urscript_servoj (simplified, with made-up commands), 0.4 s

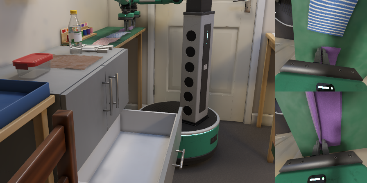R joints 23 15 -23 71 22 -88 80, 599 -258 815, 0 0 -100, 91 42 0, 9. L joints 42 2 -77 65 43 -78 -3, 515 -73 814, -1 -1 -100, 91 41 -1, 5. Torso joints 847. Base. Camera -1031 1769 1127, 58 -75 -32, -79 -62 0
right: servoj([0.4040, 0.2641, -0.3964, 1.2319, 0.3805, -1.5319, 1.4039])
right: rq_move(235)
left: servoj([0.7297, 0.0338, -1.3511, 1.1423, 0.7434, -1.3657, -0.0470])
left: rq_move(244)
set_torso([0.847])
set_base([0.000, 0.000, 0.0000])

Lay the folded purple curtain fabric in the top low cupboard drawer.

right: servoj([0.4073, 0.2651, -0.3935, 1.2516, 0.3797, -1.5490, 1.4103])
right: rq_move(245)
left: servoj([0.7370, 0.0433, -1.3469, 1.1650, 0.7437, -1.3869, -0.0395])
left: rq_move(240)
set_base([0.000, 0.000, 0.0005])
